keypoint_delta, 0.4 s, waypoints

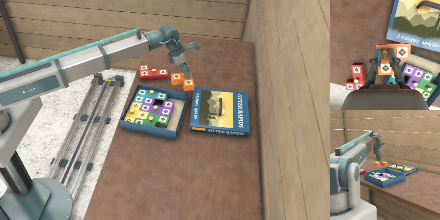R 106 941 1175, 38 92 5, 13 0 -99, 18. Camera 1072, 0 71 70, 100 -1 0

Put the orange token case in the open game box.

R472516437510499444489499481
